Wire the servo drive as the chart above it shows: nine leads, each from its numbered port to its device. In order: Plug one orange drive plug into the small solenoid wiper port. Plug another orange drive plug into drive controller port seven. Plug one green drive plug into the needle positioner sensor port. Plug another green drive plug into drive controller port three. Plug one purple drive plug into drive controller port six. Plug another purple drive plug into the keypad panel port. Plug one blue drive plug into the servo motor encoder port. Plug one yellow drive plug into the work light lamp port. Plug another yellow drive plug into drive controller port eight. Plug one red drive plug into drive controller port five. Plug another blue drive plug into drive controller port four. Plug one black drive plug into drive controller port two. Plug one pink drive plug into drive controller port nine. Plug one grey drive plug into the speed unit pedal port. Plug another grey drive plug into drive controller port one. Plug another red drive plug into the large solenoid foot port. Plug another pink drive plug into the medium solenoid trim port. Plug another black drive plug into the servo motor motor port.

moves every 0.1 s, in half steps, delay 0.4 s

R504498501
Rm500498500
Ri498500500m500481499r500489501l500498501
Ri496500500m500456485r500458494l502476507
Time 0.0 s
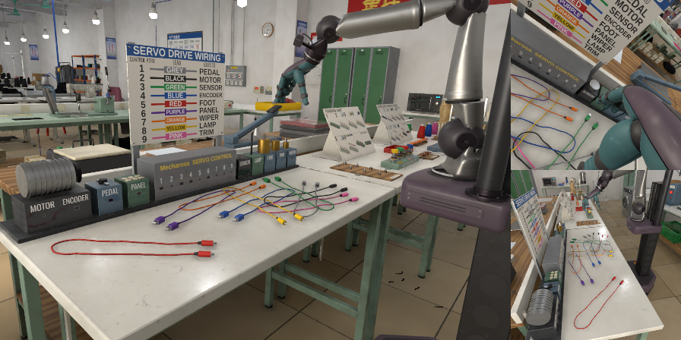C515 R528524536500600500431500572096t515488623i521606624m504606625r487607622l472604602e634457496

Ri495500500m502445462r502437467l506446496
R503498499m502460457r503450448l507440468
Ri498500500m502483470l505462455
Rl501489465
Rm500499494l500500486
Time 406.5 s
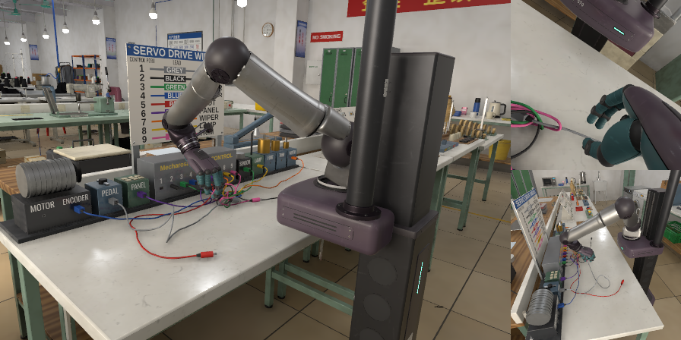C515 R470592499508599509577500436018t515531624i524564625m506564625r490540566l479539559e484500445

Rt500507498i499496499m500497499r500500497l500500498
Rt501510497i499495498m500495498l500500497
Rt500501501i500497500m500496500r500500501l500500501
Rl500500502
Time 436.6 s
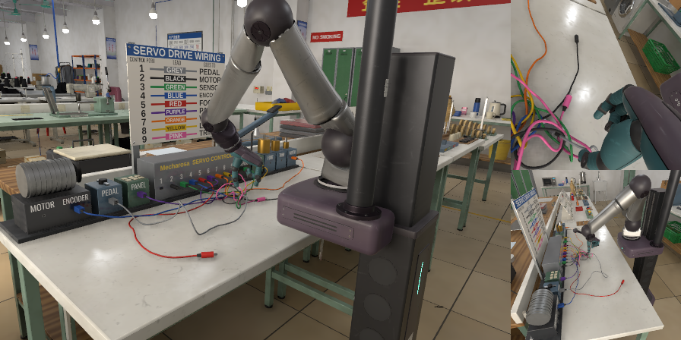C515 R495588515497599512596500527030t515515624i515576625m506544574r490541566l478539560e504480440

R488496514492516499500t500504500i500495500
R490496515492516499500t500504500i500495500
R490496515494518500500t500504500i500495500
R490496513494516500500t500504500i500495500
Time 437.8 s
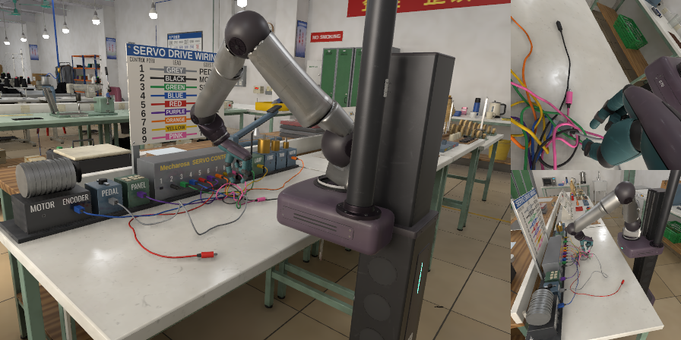C515 R488587521500600501600500500007t515529624i516559626m506543574r490541566l478539560e494486453

Rt500502499i500497499
Rt500506498i501492498m500500498r500500498l501500499
Rt500501500i500498500m501500500r500499500l501500500
R503498499t500505499i500496499m500500499r500500499l500500499
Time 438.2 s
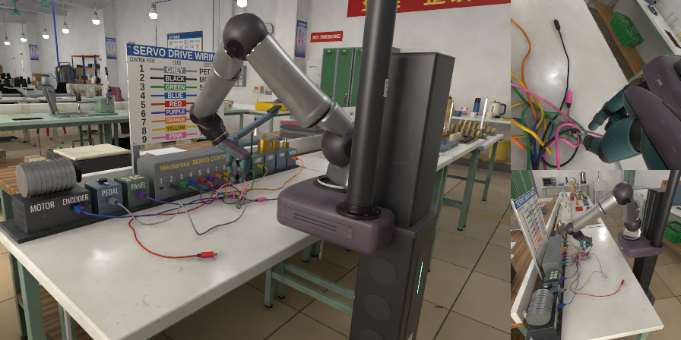C515 R488587521500600500600500499000t515535624i516556626m506543574r490541566l478539560e493486453

Rt499499501i499504501m500500501r500500501l500500501
hold
Rt500499501
hold
hold
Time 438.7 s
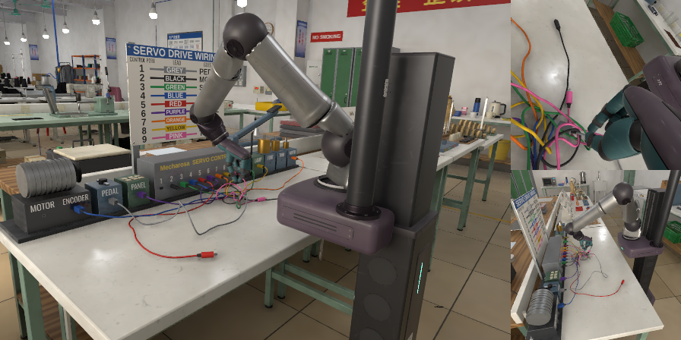C515 R488587521500600500600500499000t515539624i517552625m506543573r490540565l479539559e493486453

R501516503500504500500
R500532504500508500500
R500544506500512500500
R500546506500512500500
R500540506
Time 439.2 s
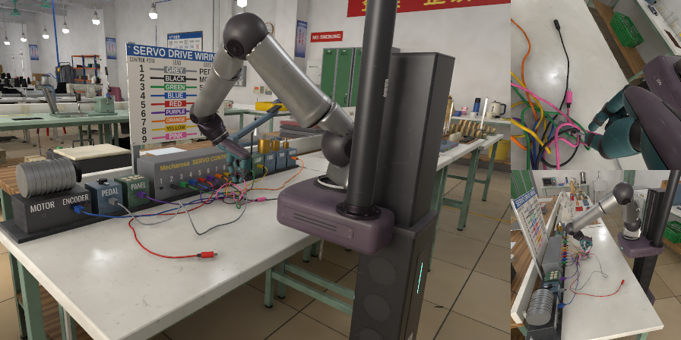C515 R488587521500600500600500498000t515538625i516556626m506543574r490540566l479539560e493486453

R500532504
R504524506
R505516509
R509510510
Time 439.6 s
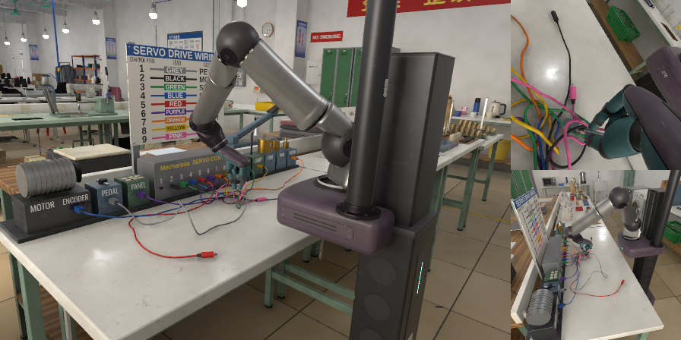C515 R487594522500600500600500493000t515538625i516556626m506543574r490540566l479539560e489490456

R510506513
R512504513
R514502514
R514502514
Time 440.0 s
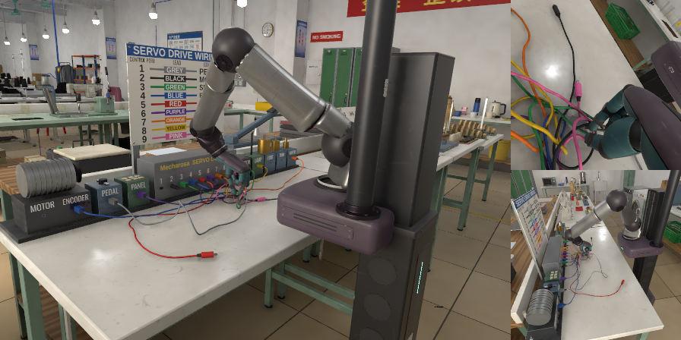C515 R487598523500600500600500492000t515538625i516556626m506543574r490540566l479539560e487493457

R514502512
hold
R507500505
hold
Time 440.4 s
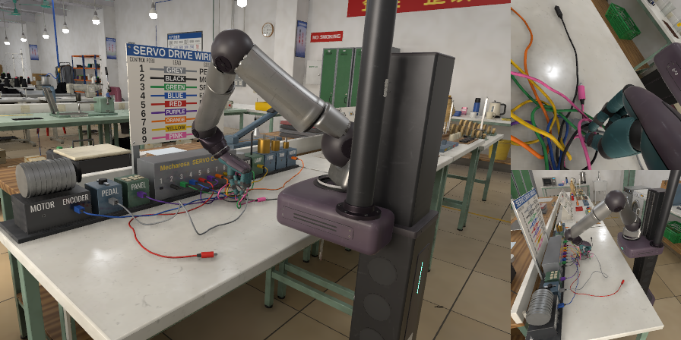C515 R489599525500600500600500492000t515538625i516556626m506543574r490540566l479539560e486494459

hold
Rt500500499
Ri500501499
R504500501500500494500
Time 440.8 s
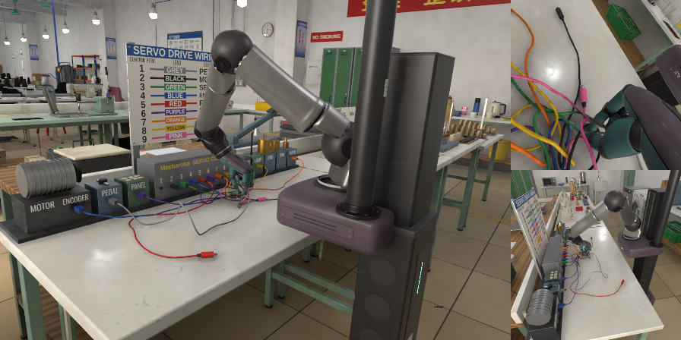C515 R490599526500600500600500492000t515538625i516556626m506543574r490540566l479539560e486494460

R505502504498500478500
R504504506499500471500
Rt501507498i501494498m500500499r500500498l500500498
Rt501506498i501495498
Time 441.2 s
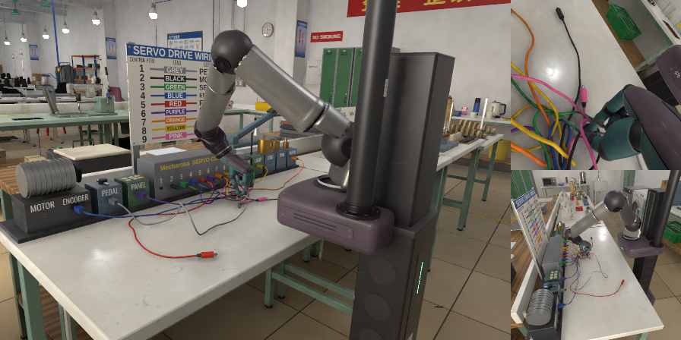C515 R490599527500600500600500492000t515538624i516556625m506544574r490540566l479539560e486494460

R508500501501502503500t501499500i500502500r500500499l500500499
R509500499501500509500t500491501i498510502m500500501r500500501l501500501
R511500500500500511500t500490501i498511502
R509500499500500511500t500491501i498510502
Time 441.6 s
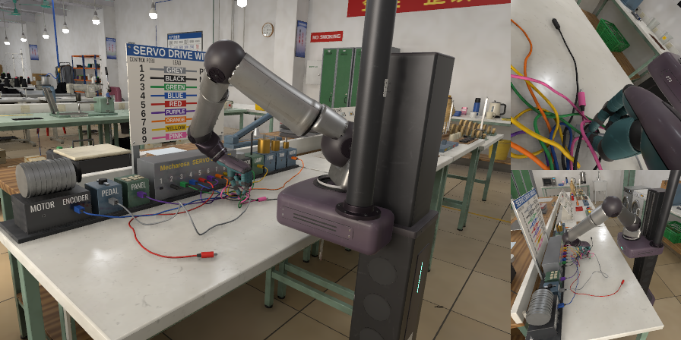C515 R491599527513599499599487492000t515540623i517553624m506544574r490540565l478539559e482499460

Rt501493501i499507501
Ri499506501
Rt501496500
R502498501i500503500
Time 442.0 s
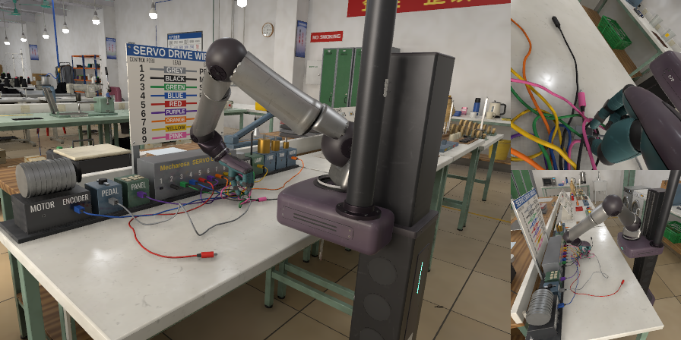C515 R492599527508600500599492492007t514531624i515562625m506544575r490540566l479539559e483498460

Rt501499500
Ri500501499
Rt500503500i500495499m500500499
R503498499t500506499i501492499r500500499l500500499
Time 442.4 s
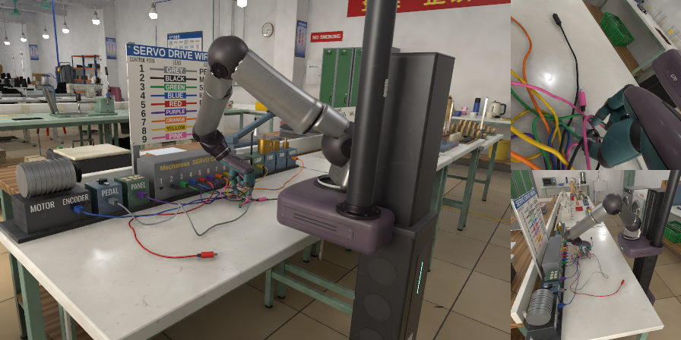C515 R492600527507600500599493491013t515527624i515566626m506544575r490540566l479539559e484497460

R503490497501500507500t500504499i500495499
R504482495501500513500t500504500i500498501r500500501l500500501
R504482495501500513500i500499501m500500501r500500501l500500501
R503490497501500509500i500498501
Rt500503500i501496500
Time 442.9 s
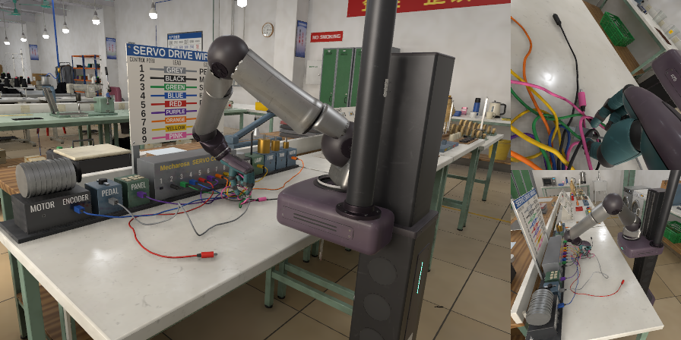C515 R492599527507600500599493491007t515530624i516560625m506544574r490540565l479539559e484497460

Rt500504500i500497500
hold
Rt500503499i500496499m500500499
Rt501510497i502488496m500500497r500500498l500500498
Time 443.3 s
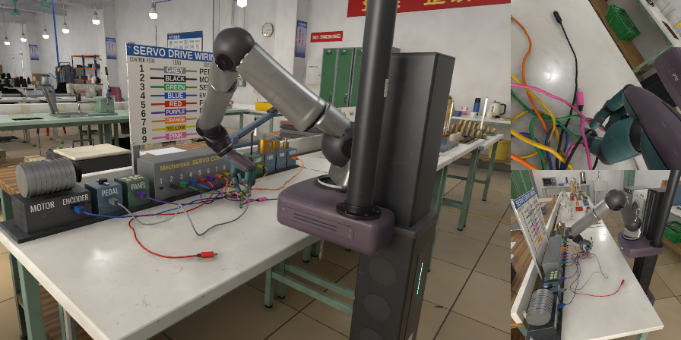C515 R492597527500600500600500492002t515533624i516558626m506544575r490540566l479539560e487493459

Rt501516494i503483493r500500497l501500497
Rt501513495i502487494m500500497r500500497
R503498499499500502500t501510496i502490496m500500497r500500497l501501497
R497498497502500512500t501509497i502491497m500500497r500500497
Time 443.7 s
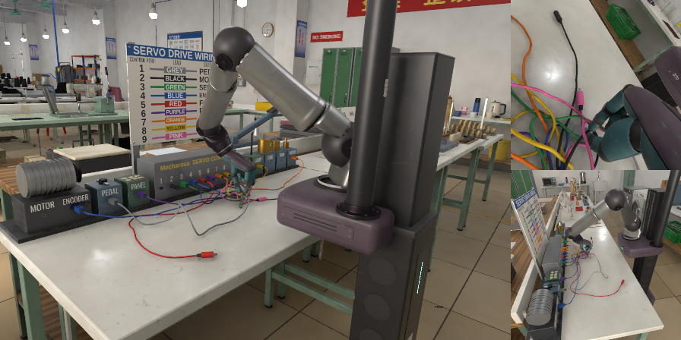C515 R492597527500600500600500491000t516539623i517552624m506544573r490540566l479539559e487492459

R491498494502500522500t501508497i501492497m500500497r500500497l500500498
R491498496501500529500t500497502i499505502m500500505r500500502l500500502
R492502499502500527500i499506501
R496508500501500518500i499505501r500500503l500500502
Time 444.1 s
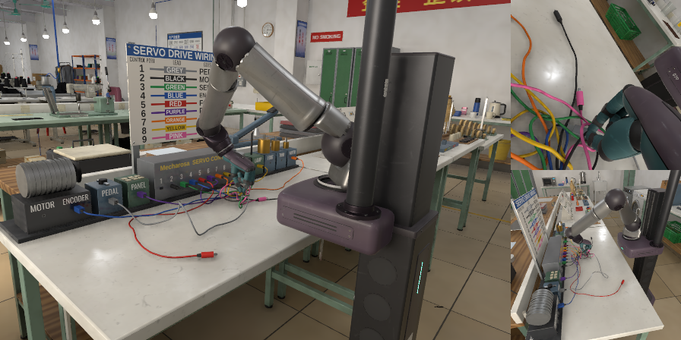C515 R492597526500600500600500491000t515540623i517550624m506544570r490540562l479540556e487492459

R501512503r500500502l500500502
R505512504r500500502
R507510509501500498500r500500502
R511506511500500496500l500500501
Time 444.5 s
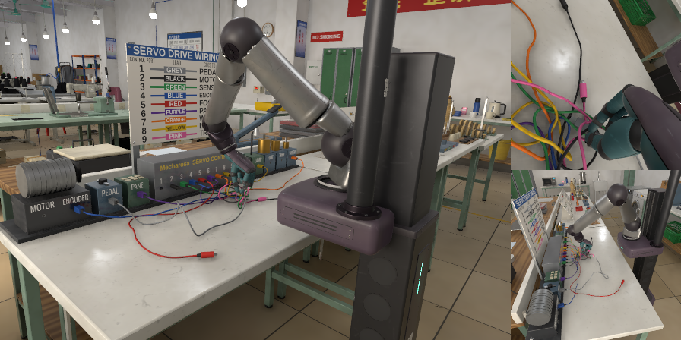C515 R489598526484599502598516492000t515538625i516555625m506544574r490540563l479540557e492487460

R510506513500500494500
R513506512499500493500l500499501
R514506512499500491500t500495500i499507500
R513506510499500491500i499508500
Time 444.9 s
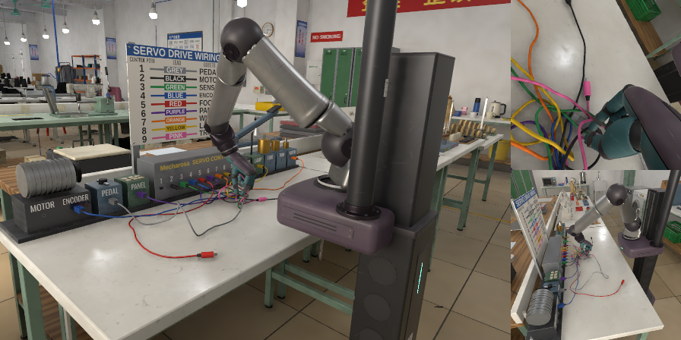C515 R489599527484599502598516492000t515537625i516556625m506544574r490540566l479540559e491487460

R510504506499500491500i499508500
R509504504i499507500
R507504503500500494500t500498500
Ri499505501
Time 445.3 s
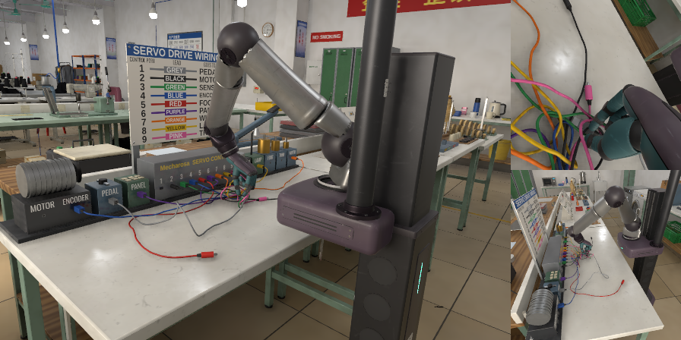C515 R492600529489599501599511492003t515534625i516559625m506544574r490540566l478539560e489490462

R504502500
Rt501506499i501500500
Rt501511497i501493498m500500497r500500498l501501498
Rt502516495i502488496r500500497
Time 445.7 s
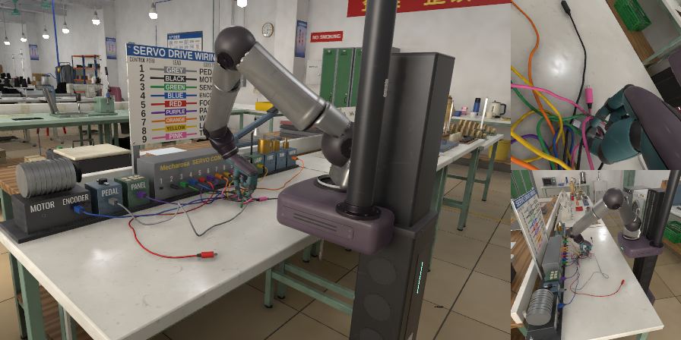C515 R493601529492600501599508491007t514532625i515564625m506544574r490540566l478539560e487492462

Ri501490497m500500497r500500497l501501497
Rm500500497r500500497
Rt501505499m500500497r500500497l500500498
Rt501503500i500498500m500500497r500500497l500500498
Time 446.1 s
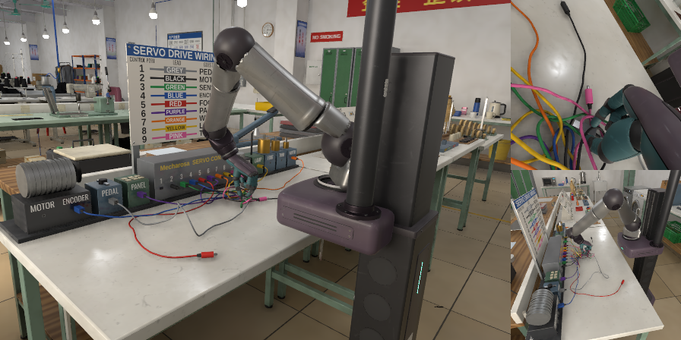C515 R493601529493600501599507491001t514537623i516561624m507544573r490540565l479539559e487492462

Rt501502500i500500501m500500497r500500497l500500498
Rt501500500i500502501m500500497r500501497l500501498
Rt501500501m500500497l500501498
Rt500499501i499503501m500500499r500502499
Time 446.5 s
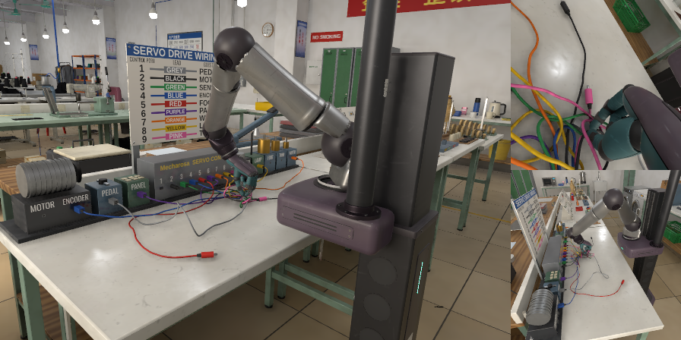C515 R493601529493600501599507492000t515543622i516556623m507544569r490540561l479540555e487492462

Rt500498501i499503501m500500501r500501501l500500501
Ri499503501m500500503r500500503l500499502
Rm500500504r500499503l501499503
Rt501498501i500502501m499499504r500499503l501499503
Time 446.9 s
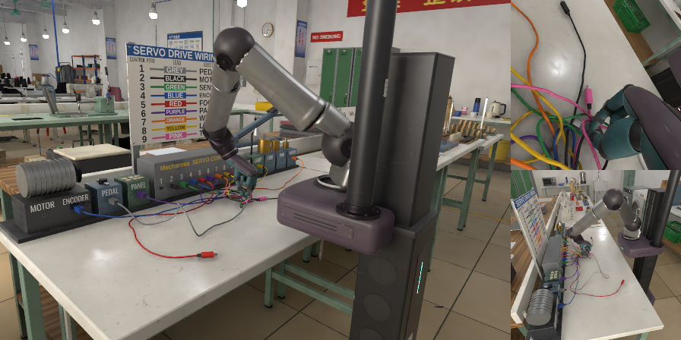C515 R493601529493600501599507491000t515542623i517557624m507544565r490541558l478541553e487492462

R504498500m499500502
R508492497500504500500t501496500i500502500m500500502r500500502l500500502
R511488494500508500500t500493500i499503500m500500502r500500502l500500502
R511488494t500491500m500500502
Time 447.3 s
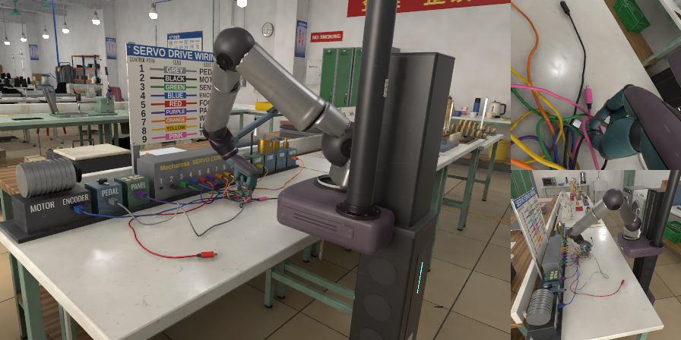C515 R493601529493600501599507491000t515540624i516560625m507544569r490541561l479540556e487492462

Ri499503500m500500502r500500502l500500502
Rt500494500m500500502
Ri499503501m500500502r500500502
hold
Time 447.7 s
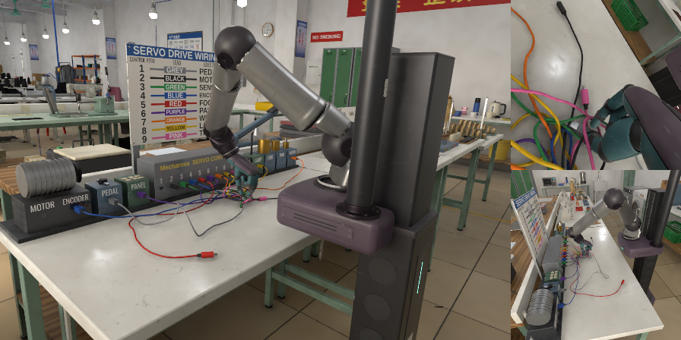C515 R494600529493600502599507489003t515535624i516562625m506543572r490541564l479540558e488492462

hold
Rt501499501i500502500
hold
R503502499498504499500
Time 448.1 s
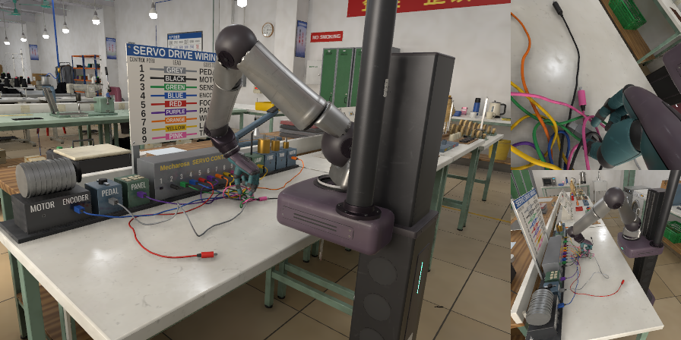C515 R494600528493600502599507488011t515528624i515564626m506543574r490541566l479540560e488491462

R503508499499512497500
R503512499500520496500
R501514498500524496500t500501500
R503510499499520497500
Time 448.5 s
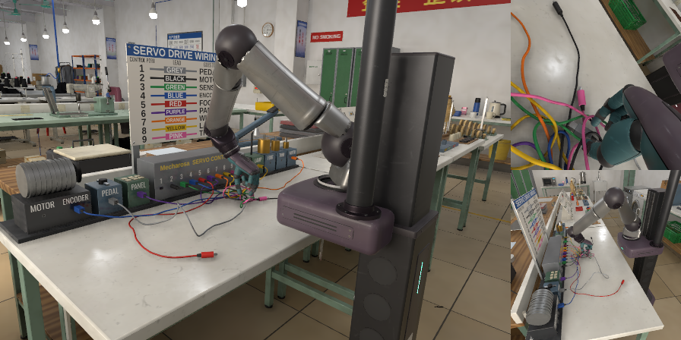C515 R494600528493600501599507488011t515528625i515564625m506544574r490541566l479540560e488491462

R503506499499512497500
R502502501
hold
Ri499501501
